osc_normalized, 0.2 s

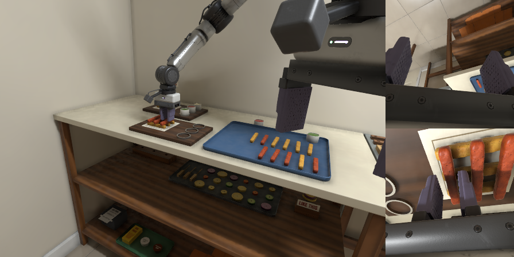R 371 -502 57, 0 0 -100, 58 -82 0, 24. L 461 230 266, 0 0 -100, 0 -100 0, 94. Base. Camera 680 353 346, -42 -84 -35, -90 44 4

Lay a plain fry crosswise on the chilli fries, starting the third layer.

[-0.151, 0.126, 0.083, 0.000, 0.000, 0.000, 0.49, 0.000, 0.000, 0.000, 0.000, 0.000, 0.000, -1.00, 0.000, 0.000, 0.000]
